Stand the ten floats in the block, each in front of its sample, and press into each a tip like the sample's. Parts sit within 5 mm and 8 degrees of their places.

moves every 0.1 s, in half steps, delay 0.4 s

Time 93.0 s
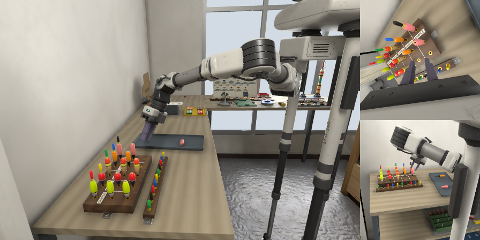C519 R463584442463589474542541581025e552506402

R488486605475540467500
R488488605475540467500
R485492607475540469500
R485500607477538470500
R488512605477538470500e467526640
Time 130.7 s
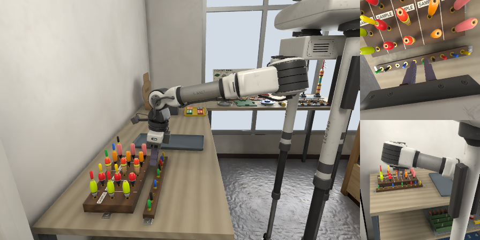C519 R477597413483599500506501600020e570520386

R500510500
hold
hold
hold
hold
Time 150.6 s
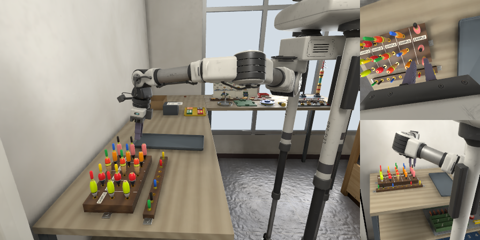C519 R459582438483599500506501600020e550513401

R530554491
R515566495500500500500
R506570499
R502562500
R500542500
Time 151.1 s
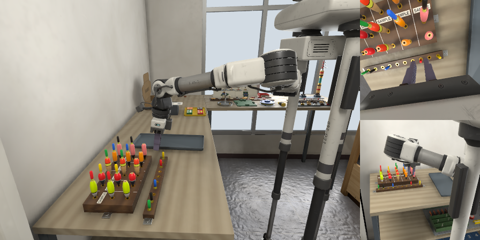C519 R477591431483599500506501600020e564513390

R500522498
R500508500
hold
hold
hold
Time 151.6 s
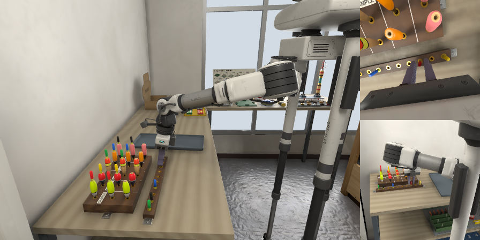C519 R479606430483599500506501600020e564521389

hold
R500500500500500500479
hold
hold
hold
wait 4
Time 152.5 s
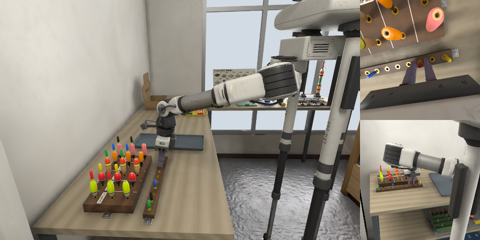C519 R479607430483599500506501600014e564521389

R500496500
R500490500
R500474498
R499452496
R495434485
R487432469
R478444450
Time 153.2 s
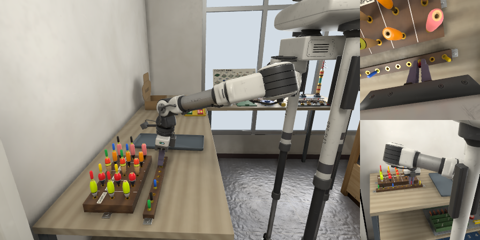C519 R479605430483599500506501600007e564520389

R470460430
R464472415
R463480408
R461480408
R461480408
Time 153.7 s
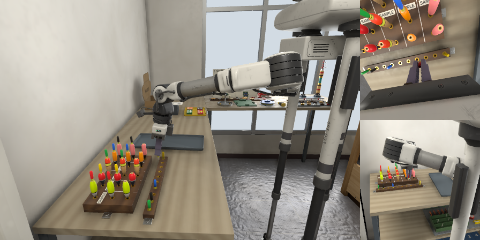C519 R477592425483599500506501600007e567515389

R461480408
R461482408
R464484417
R470486430
R478494450
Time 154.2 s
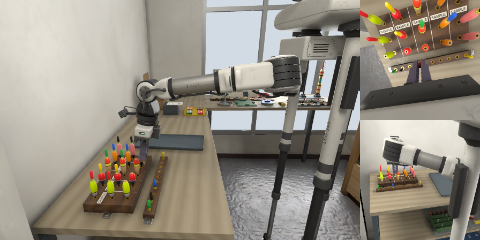C519 R467586402484599500506500600007e565517389

R487502471
R494508487
R499506496
R500504500
hold
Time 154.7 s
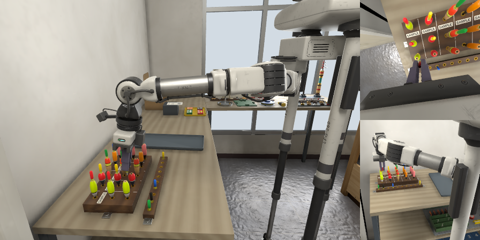C519 R459582383484599501506500600007e558520393

hold
hold
hold
hold
R500504500
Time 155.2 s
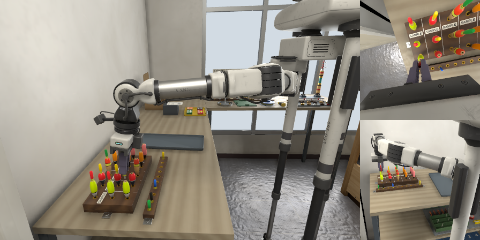C519 R458583381484599500506501600007e557521393

R500510500
R500516498
R500516500
R500516500
R500516500
R500522498
R502524498
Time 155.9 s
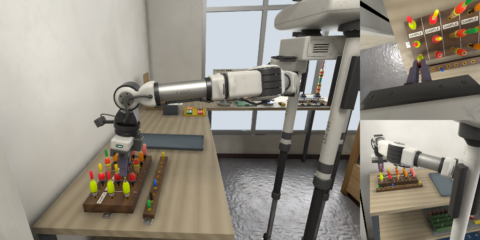C519 R458585381484599500506501600007e557522393

R502520498
hold
hold
R500510500500500498510
R500502500500500498513
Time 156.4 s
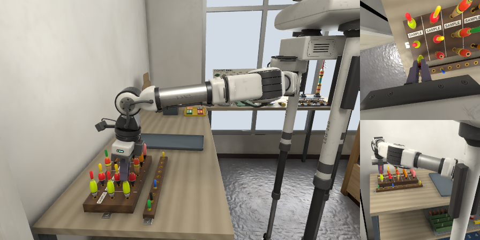C519 R458588381483599500506501600007e557524393

hold
R500500500
hold
hold
R500496500
R500488500
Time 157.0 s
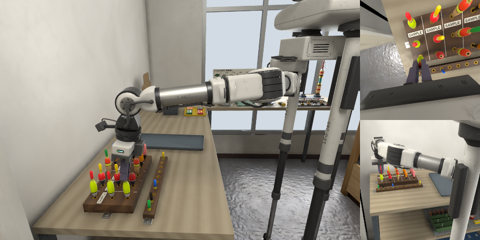C519 R458589381483599500506500600020e557524393

R500468502
R503450509
R509442528
R517444552
R524456573
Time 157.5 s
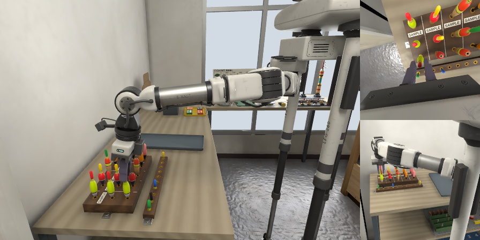C519 R458588381484599500506501600020e557524393

R528474586
R528502592
R530524593
R530538593
R530544593
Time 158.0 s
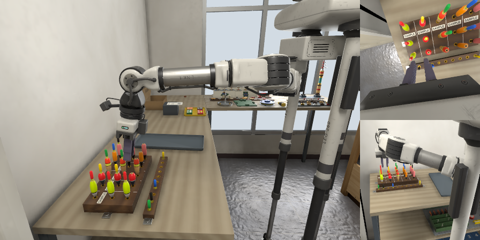C519 R462574393483599500506501600020e563513391

R528546592
R528548592
R530548593
R530548593
R529544590
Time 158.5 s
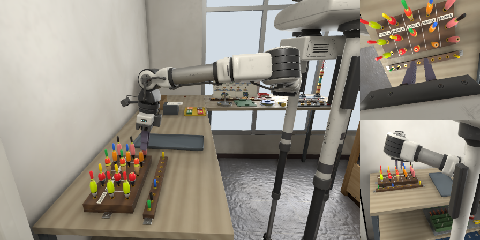C519 R470581416483599500505501600020e565512390

R528544584
R519542564
R513542541
R507546519
R503550507
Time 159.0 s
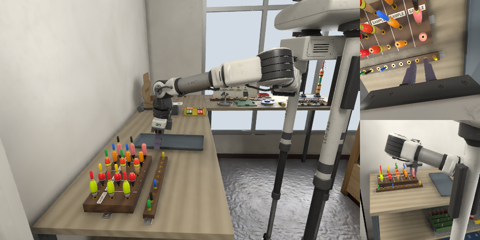C519 R477592437483599500506501600020e562513392

R500540500
R498524498
hold
hold
R500500500
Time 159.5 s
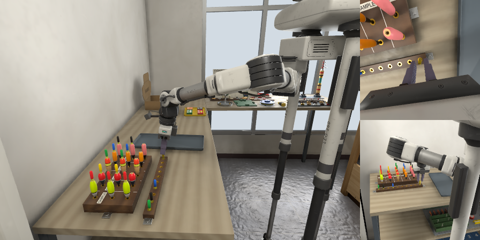C519 R480605447483599500506501600020e557518394

hold
hold
R500500500500500500479
hold
hold
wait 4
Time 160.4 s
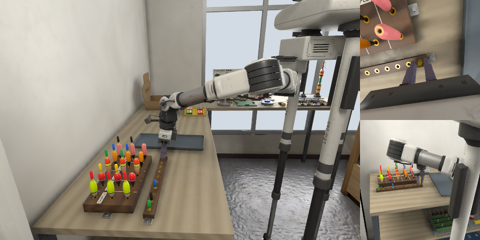C519 R480607447483599500506501600020e556519394

hold
R500496500
R500490500
R500472500
R499450496
R495436485
R487434467
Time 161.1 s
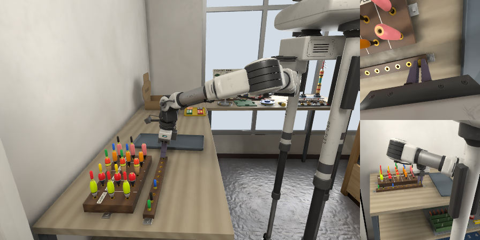C519 R480607447483599500506501600007e556519394

R479448448
R470464426
R465478413
R462486406
R462488406
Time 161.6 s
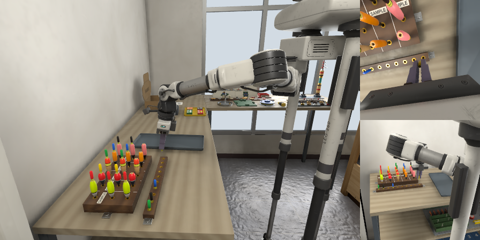C519 R479594444483599500506501600007e560513393

R462486406
R464486406
R464486406
R466488415
R470490426
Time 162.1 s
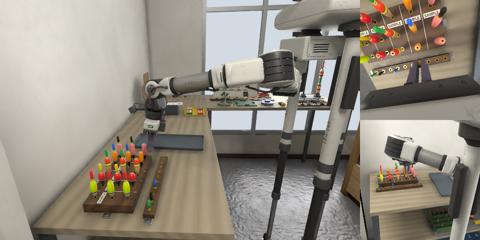C519 R470588422484599501506500600007e563514391

R479496446
R487504469
R494508487
hold
R500504498
